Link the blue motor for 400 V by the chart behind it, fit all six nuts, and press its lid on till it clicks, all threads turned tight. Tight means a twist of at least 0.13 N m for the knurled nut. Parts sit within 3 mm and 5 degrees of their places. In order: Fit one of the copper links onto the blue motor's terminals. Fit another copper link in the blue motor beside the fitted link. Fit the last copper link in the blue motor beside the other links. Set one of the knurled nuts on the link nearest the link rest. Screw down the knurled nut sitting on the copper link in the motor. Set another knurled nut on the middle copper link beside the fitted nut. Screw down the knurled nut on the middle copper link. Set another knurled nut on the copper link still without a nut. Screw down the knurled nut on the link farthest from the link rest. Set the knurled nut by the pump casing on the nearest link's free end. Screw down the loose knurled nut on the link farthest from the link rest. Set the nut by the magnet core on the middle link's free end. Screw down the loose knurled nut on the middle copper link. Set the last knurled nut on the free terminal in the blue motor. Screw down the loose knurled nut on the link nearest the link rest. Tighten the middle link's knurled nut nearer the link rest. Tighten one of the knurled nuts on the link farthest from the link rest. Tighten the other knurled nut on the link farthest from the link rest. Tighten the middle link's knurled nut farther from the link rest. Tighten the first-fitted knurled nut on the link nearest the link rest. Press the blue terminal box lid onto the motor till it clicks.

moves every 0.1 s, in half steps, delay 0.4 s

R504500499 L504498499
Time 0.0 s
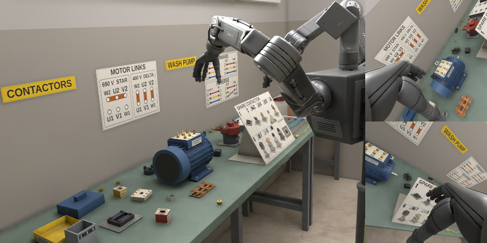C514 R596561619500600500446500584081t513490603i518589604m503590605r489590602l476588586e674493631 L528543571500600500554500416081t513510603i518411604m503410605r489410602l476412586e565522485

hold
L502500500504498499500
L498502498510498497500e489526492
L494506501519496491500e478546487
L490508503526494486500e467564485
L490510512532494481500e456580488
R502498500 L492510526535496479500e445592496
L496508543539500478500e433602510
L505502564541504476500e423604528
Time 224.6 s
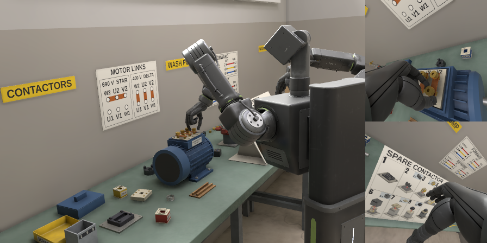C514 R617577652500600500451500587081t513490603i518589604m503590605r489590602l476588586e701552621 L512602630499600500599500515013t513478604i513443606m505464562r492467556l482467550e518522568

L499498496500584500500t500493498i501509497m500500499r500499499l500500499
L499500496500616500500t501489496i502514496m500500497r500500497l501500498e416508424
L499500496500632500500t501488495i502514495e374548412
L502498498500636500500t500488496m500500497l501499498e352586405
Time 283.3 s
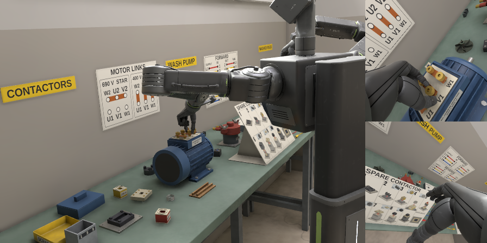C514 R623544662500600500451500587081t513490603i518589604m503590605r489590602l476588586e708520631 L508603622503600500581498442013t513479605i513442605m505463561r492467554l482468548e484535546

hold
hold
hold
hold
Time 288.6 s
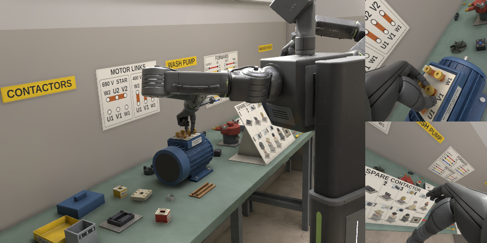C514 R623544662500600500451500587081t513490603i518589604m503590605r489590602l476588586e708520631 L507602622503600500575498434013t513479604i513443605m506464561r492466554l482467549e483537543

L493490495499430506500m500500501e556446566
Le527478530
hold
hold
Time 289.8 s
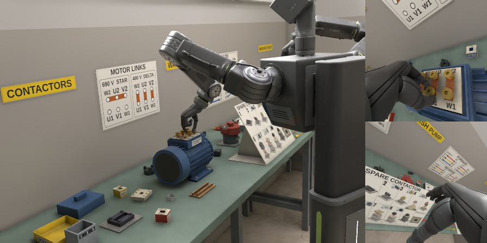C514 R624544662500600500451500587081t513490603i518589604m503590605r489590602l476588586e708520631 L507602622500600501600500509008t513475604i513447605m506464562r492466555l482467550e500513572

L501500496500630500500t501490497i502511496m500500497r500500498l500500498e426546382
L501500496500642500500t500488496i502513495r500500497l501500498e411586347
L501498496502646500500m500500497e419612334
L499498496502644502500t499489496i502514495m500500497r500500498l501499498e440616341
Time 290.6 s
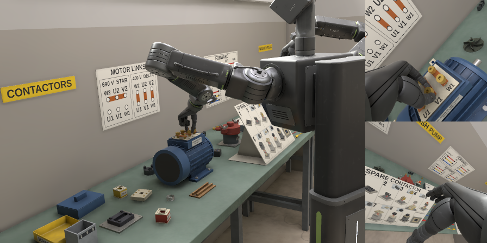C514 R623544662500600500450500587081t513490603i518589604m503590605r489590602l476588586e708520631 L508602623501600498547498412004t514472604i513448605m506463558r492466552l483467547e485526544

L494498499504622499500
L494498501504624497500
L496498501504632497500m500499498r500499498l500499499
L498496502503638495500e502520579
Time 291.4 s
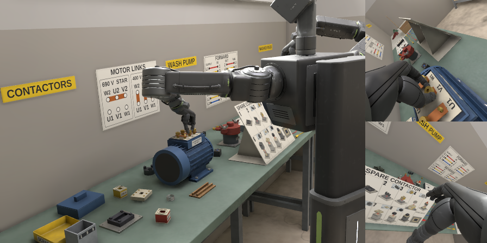C514 R624544662500600500451500587081t513490603i518589604m503590605r489590602l476588586e708520631 L507602622498600499422498437004t515472604i513447605m506463553r492466548l482466544e482540539

L502496502500538498500
hold
hold
hold
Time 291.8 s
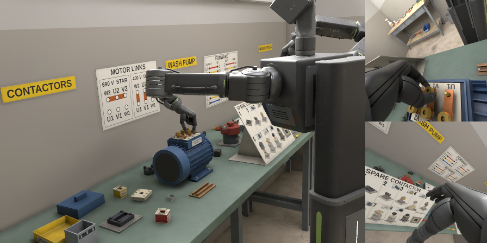C514 R623544662500600500450500587081t513490603i518589604m503590605r489590602l476588586e708520631 L507602622500600501400500502005t515472604i513448605m506462553r491465547l482465543e485541554

R500500500 L502500500
hold
hold
hold
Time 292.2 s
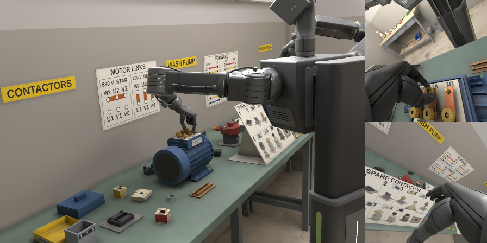C514 R623544662500600500450500587081t513490603i518589604m503590605r489590602l476588586e708520631 L507602622500600501400500508005t514473604i513448605m506462553r491465547l482465543e485540555

L500498502t496490497i502512496r500499500
L501496504500492500500t499496499i501505499
L501498504500454500500t500501500i500499500r500501500
L501498504500408500500r500501500e486496433
L500498500500374498500t500502500i500499500
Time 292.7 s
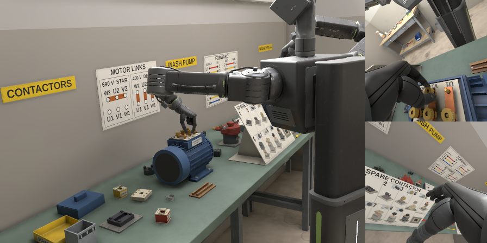C514 R623544662500600500451500587081t513490603i518589604m503590605r489590602l476588586e708520631 L507602622500600501400500508005t514473604i513448605m506462553r491465547l482465543e485540555

L500498498500360498500t500502500i500498500e489484399
L501496494501360496500t500503500i500497500
L503496495504364497500
L506496497504370497500e501492441
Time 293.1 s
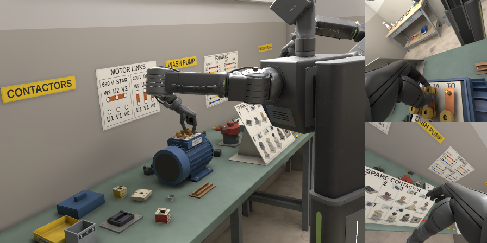C514 R623544662500600500451500587081t513490603i518589604m503590605r489590602l476588586e708520631 L507603623498600500405498470008t514474604i513446606m506462553r491465547l482465543e483540547

L508496499504376497500e500516458
L506496501504374497500e497534478
L502496502504366497500m500501503r500500502l500501501
L498494502506356499500t499501500m500500505r500501503l501503503
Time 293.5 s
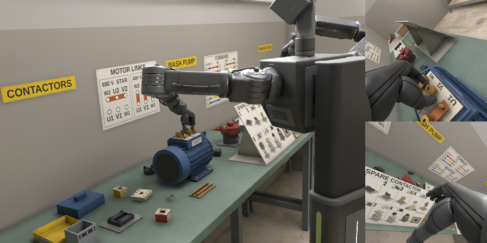C514 R623544662500600500451500587081t513490603i518589604m503590605r489590602l476588586e708520631 L506603622498600499446498416012t514477605i513443606m506462553r491465547l482465543e483536533

L498494502506352501500m500500505l500502504e502494583
L499494504505350503500m500500504e509468616
L503496504502352502500r500500502l500500502e535408653
L502498502500352502500m500501503l501500502e568360674
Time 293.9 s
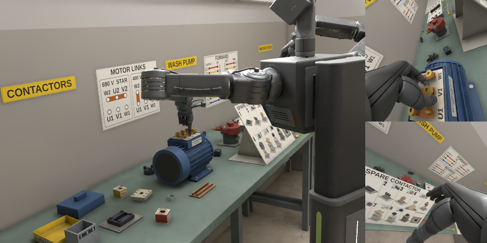C514 R623544662500600500451500587081t513490603i518589604m503590605r489590602l476588586e708520631 L507603622501600498524497403012t514477604i513443606m506463555r491466549l482466544e482541533

L495496497499350504500m499500502l501500503e599344673
L491494493497366507500r500500502l501500501e602376643
L491492493499408506500i499500500m500500501l500500501e576428592
Lm500500501r500500502
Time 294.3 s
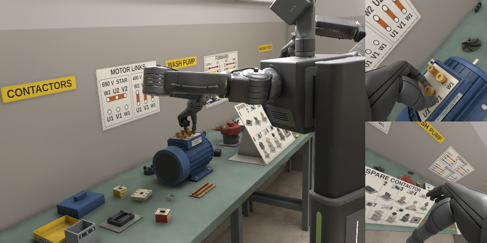C514 R623544662500600500451500587081t513490603i518589604m503590605r489590602l476588586e708520631 L508603623504600501588497452013t513478605i513443605m506463559r491466551l482467547e486530554

L495496497498482502500r500500502
L497498496
Lm500500501l501500501
Lr500500501
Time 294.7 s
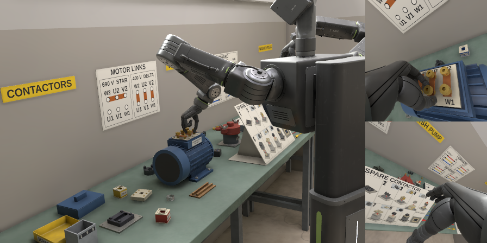C514 R624544662500600500451500587081t513490603i518589604m503590605r489590602l476588586e708520631 L508602623501600501600499507013t513478605i513443605m505464561r492466553l482467549e499515571

hold
hold
hold
L497500496
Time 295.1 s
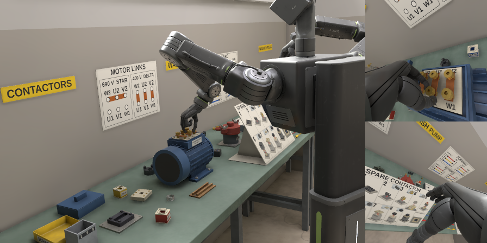C514 R623544662500600500450500587081t513490603i518589604m503590605r489590602l476588586e708520631 L507602622500600500599500511013t513478605i513443605m505464562r492466555l482467550e500514572

hold
hold
hold
Lt499495500i500505500
Le507490503
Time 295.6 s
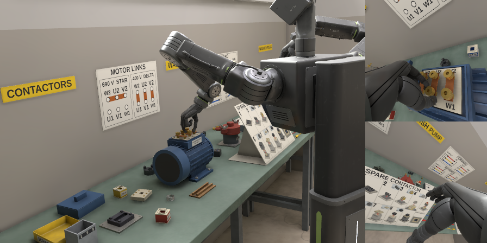C514 R624544662500600500451500587081t513490603i518589604m503590605r489590602l476588586e708520631 L507602622500600500599500511013t513478605i513443605m505464562r492466555l482467550e500514572

L499498496500502500500t500495500i501506500e513484506
L499498496500510500500t500500499i501506500e512480502
L499500496500548500500t500498499i500502499
L499500496500592500500t500493498i501506498m500500499r500500499e467500438
L501500496500626500500t501488497i502510496m500500497r500500498l500500498e431536393
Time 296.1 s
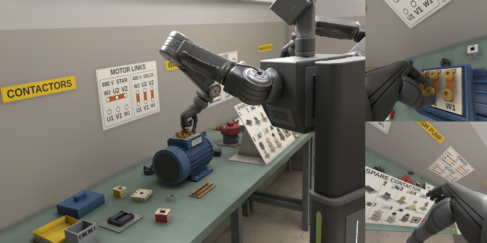C514 R623544662500600500451500587081t513490603i518589604m503590605r489590602l476588586e708520631 L507602622500600500599500511008t512475605i513447606m505464562r492466555l482467550e501513572

L501498496502642500500t501485496i502513496e412574355
L501498496502646500500t500487496m500500497r500500497e411608335
L499498496504646501500m500500497l501500498e431620334
L497498496504646501500t500490497r500500498e456614355
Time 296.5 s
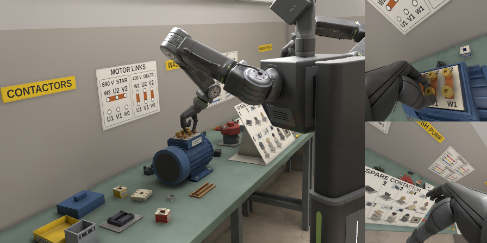C514 R624544662500600500450500587081t513490603i518589604m503590605r489590602l476588586e708520631 L507602622500600500598500481007t513475604i513448605m505464562r492466555l482467550e497513564

L497498496504644501500m500500497r500500498l501500498e477588388
L497498496504636501500
L498498498504626501500m500500497r500500498l500500498e495532468
L496498501504622499500
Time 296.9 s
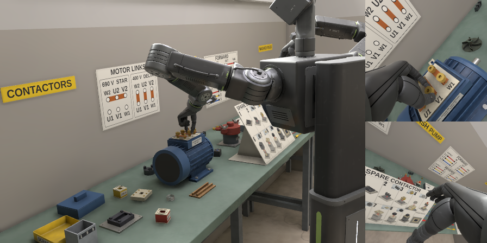C514 R623544662500600500450500587081t513490603i518589604m503590605r489590602l476588586e708520631 L507603622501600499553498415004t514472604i513447606m505463558r492466552l483467547e484530539

L496498501504626497500t499491497m500500498r500500498l500500498
L498498500504632497500
L500496500503640495500e499526577
L502496500503644495500i503515495m500499499r500499499l500499499
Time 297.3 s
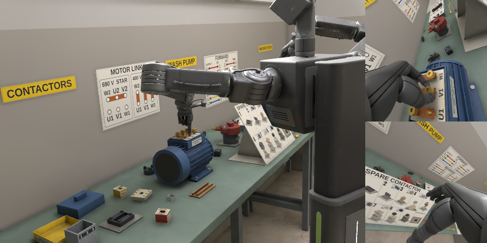C514 R624544662500600500451500587081t513490603i518589604m503590605r489590602l476588586e708520631 L507603622499600498472498404004t514472604i513447606m505463554r492467550l482467545e483537531

L502498500501648496500e513516615
L502498500501634496500e519506614
L502496500499594496500
L502496498t498491497r499499499l500499500
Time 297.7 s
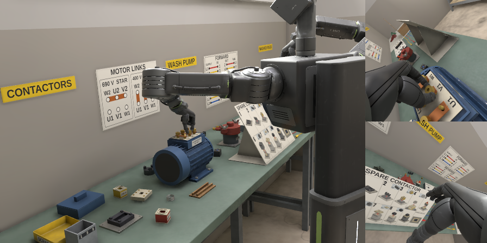C514 R624544662500600500451500587081t513490603i518589604m503590605r489590602l476588586e708519631 L507602622498600500414498450004t514472604i513447606m506463553r492466548l482467544e483541541

hold
L499498496500506500500
L500498498
hold
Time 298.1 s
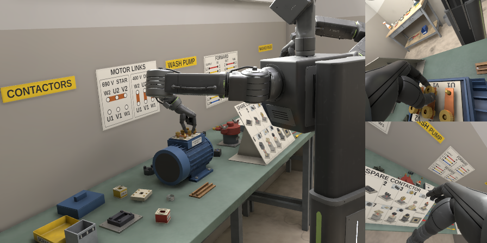C514 R623544662500600500450500587081t513490603i518589604m503590605r489590602l476588586e708520631 L507602623500600501400500505005t514472604i514447606m506462553r492466548l482466543e485541555

Lt500491497i501513495r500499500
Lt500496499i500506498
Lt500501500i500499500r500501500
L500498498500468500500r500501500
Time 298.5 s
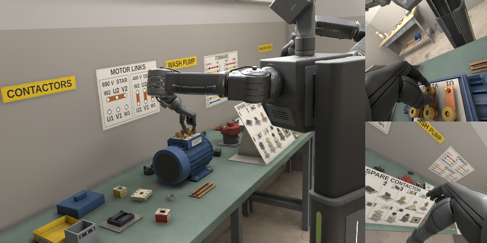C514 R623544662500600500451500587081t513490603i518589604m503590605r489590602l476588586e708520631 L507602622500600501400500510005t512473604i514448606m506462553r491465547l482465543e485541556

L500498498500422500500t500502500i501499500e487494439
L499500496500382500500t500502500i500498500
L499498496500362500500t500503500i500497500e488480393
L499498496502358498500t500502500
L502498498504362497500
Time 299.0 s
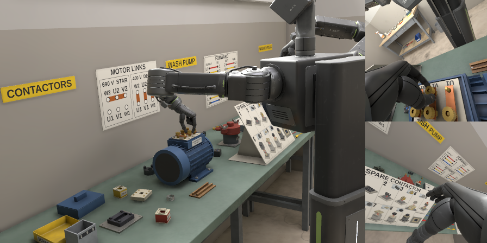C514 R623544662500600500450500587081t513490603i518589604m503590605r489590602l476588586e708520631 L507602623500600500400500494008t512474604i514445606m506462553r491465547l482465543e484541552

L504498497504370497500
L508496497504378497500e501490455
L508496499504380497500m500501503r500500502l500500501e498516470
L506496499504372497500t500501500i499500499m500501506r500500503
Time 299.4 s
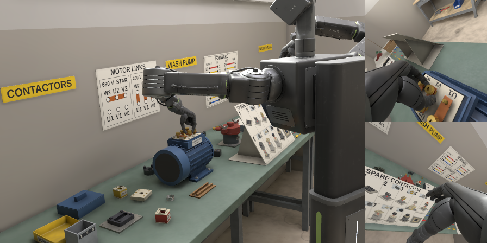C514 R623544662500600500450500587081t513490603i518589604m503590605r489590602l476588586e708520631 L506603622498600499433498426012t512477604i514442606m506462553r491465547l482465543e483538536

L500496502504362499500m500501506l500502504
L498494502506354501500m500500505
L499494504506352501500r500500502e504486596
L501494504504352501500i500501500e519446631
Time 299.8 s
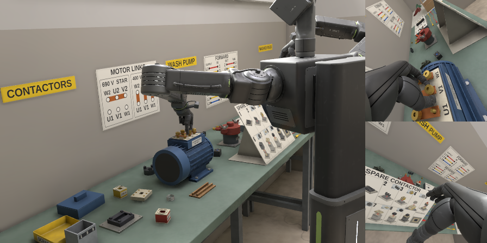C514 R623544662500600500451500587081t513490603i518589604m503590605r489590602l476588586e708520631 L507603621500600498496498400012t512477604i514442606m506463555r491465549l482465544e483538531

L502498502500352502500t500501500m500500502r500500502l501500501e551390664
L500496500499352504500l501500501e583358676
L495494497497354507500r500500502l501500501e603364663
L493494495499390506500l500500501e586406613
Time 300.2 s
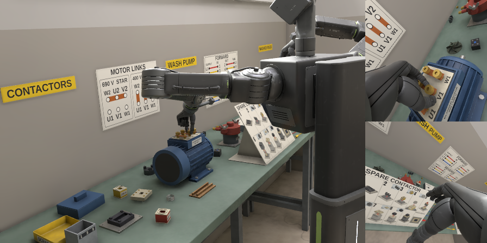C514 R623544662500600500451500587081t513490603i518589604m503590605r489590602l476588586e708520631 L507603622502600500562498422012t512477604i513442605m506463560r491465551l481467547e483537543

Li499500501r500500502l500500501
L495494495500472502500l500500501
hold
Lr500501501
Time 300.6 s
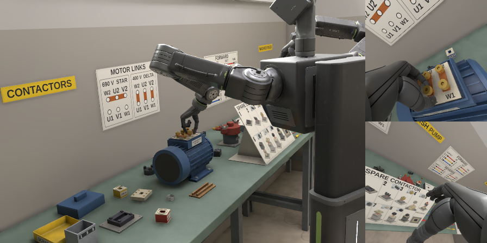C514 R624544662500600500451500587081t513490603i518589604m503590605r489590602l476588586e708520631 L508603623502600501600498491013t512478604i513443605m506464562r491466553l482467548e496517568

hold
Lt501496500i501507499l500500501
L500500500500502500500e509492507
L500500498i500507500e513486508
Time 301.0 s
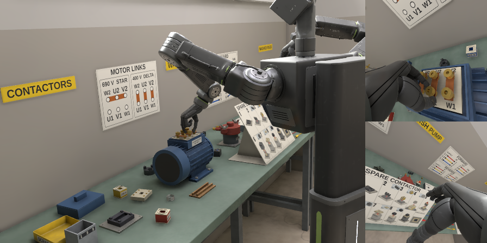C514 R623544662500600500450500587081t513490603i518589604m503590605r489590602l476588586e708520631 L507602622500600501599500510013t512478604i512443606m506464562r491466555l482467549e499515571

L500500498500502500500t500497501i500501500e516484510
L502498498500522500500t500498500i500503499e507484495
L500500498500566500500t500493498i501508497m500500499r500500498l501500498
L500500498500606500500t501489496i502513495m500500497e452514420
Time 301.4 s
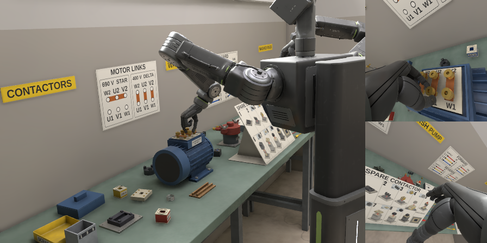C514 R623544662500600500451500587081t513490603i518589604m503590605r489590602l476588586e708520631 L507602622500600501600500510008t513476604i513447606m506464562r492466555l482467550e500514572

L501500496500632500500r500500497e421554378
L501498496502642500500t500488497i502513496m500500497l501500498e411590347
L499498496502646502500t500489497m500500497r500500498e421616338
L499498496502646502500r500500498l501500498e442618343
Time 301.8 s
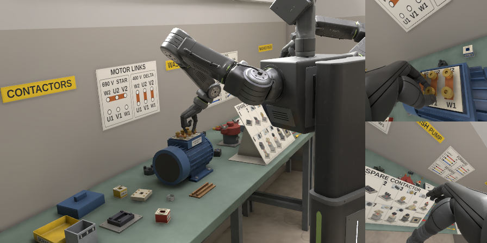C514 R624544662500600500450500587081t513490603i518589604m503590605r489590602l476588586e708520631 L507602623500600501599500490006t513474604i513448605m506463561r492466555l482467549e498512567

L499498496502646502500m500500497r500500498l500500498e464606366
L497498496504642501500
L495498497506632501500t500491497m500500498r500500498l500500498e494542446
L496498499506624499500m500500498r500500498
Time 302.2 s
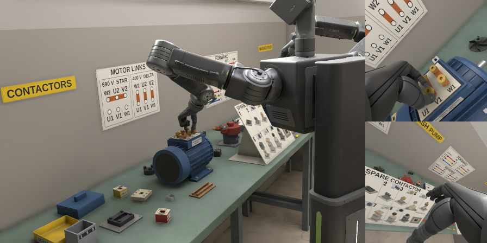C514 R623544662500600500450500587081t513490603i518589604m503590605r489590602l476588586e708520631 L507603622501600499554498416005t513473604i513448606m506463557r492467552l483467547e485527543

L496498499504622499500
L496498501504626497500
L498498500501632496500m500499499r500499499l500499499
L500498500501640496500
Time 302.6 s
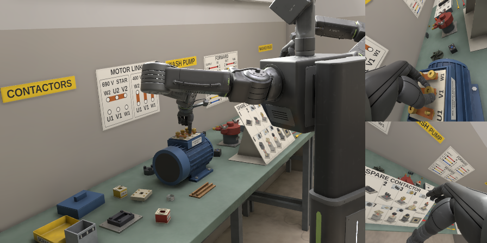C514 R623544662500600500451500587081t513490603i518589604m503590605r489590602l476588586e708520631 L507603622499600498488498401005t513472604i513448606m506463555r492467550l482467545e483536531

L502498500501644496500e508520606
L502498500501646496500e517506615
L502496500499614496500
L502496500499570496500t497492498i503515495r500499499l500499499
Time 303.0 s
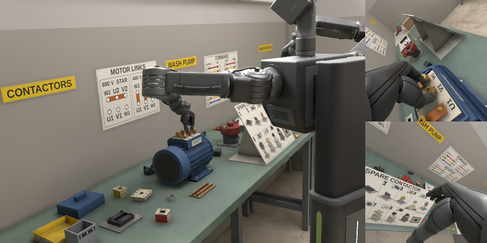C514 R624544662500600500451500587081t513490603i518589604m503590605r489590602l476588586e708520631 L507603622498600499420498440005t515472604i513447606m506462553r492466548l482467544e483541539

hold
hold
hold
L500498498t499490497i501515495r499499500
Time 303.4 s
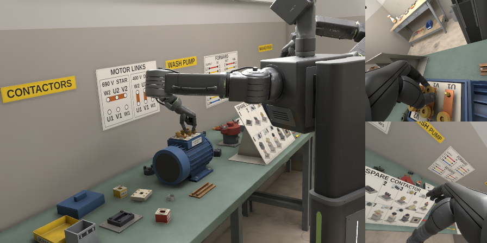C514 R624544662500600500450500587081t513490603i518589604m503590605r489590602l476588586e708520631 L507603623500600501400500503005t514472604i513448606m506462553r492466548l482466543e485542554

Lt500494498i501510497r500499500
Lt500499500i500502500r501500500
L500498500498488500500t500501500i501499500r500501500
L500500500498450500500t500502500i500499500e492492463
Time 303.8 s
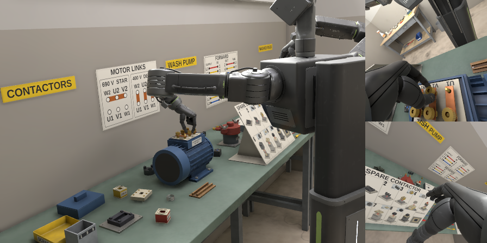C514 R623544662500600500450500587081t513490603i518589604m503590605r489590602l476588586e708520631 L507602622500600501400500508005t512473604i514448606m506462553r492465547l482465543e485542555

L500500498500412500500t500502500i500498500
L499498496500384500500t500503500i500498500
L501498494502372498500t500503500i500497499e490486402
L501496496502368498500
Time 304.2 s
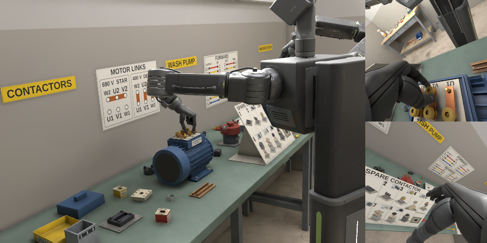C514 R623544662500600500451500587081t513490603i518589604m503590605r489590602l476588586e708520631 L507603623499600500400499494008t512475604i514446606m506462553r492465547l482465543e485541554

L504498497504370497500
L504498499503374495500e501488441
L506498499503378495500m500500501r500500501l500500501e499512454
L506496499504376497500m500501504r500501502
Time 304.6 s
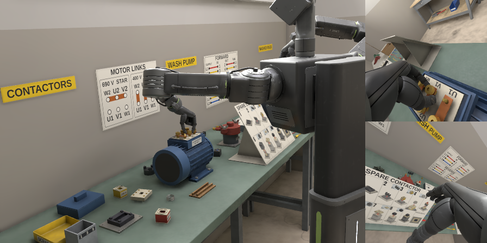C514 R623544662500600500451500587081t513490603i518589604m503590605r489590602l476588586e708520631 L506603622498600499429498430013t512478604i514442605m506462553r492466547l482465543e483539539

L502496500504372499500i499500500m500502506r500501505l500501503
L498494502504368501500m499501506l501502504
L499494504504366501500i499501500m499500505l501501505
L501494504504366501500r500500502e503486590
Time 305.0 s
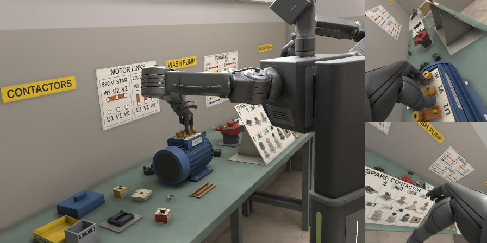C514 R623544662500600500451500587081t513490603i518589604m503590605r489590602l476588586e708520631 L507603622500600498481498402013t512478604i514442605m506463554r492466548l482465543e483539530

L500496502504368501500m500500502r500500502e515456617
L502498500502368502500t500501500l500500502e537410642
L500496498500374502500r500500502e561378649
L495496497499408504500e557396613
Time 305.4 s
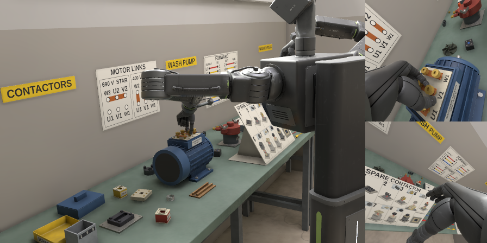C514 R623544662500600500451500587081t513490603i518589604m503590605r489590602l476588586e708520631 L507603622501600500560499420012t512478604i513442605m505464561r492467553l482467548e482540538

L493494495499446504500
hold
hold
hold
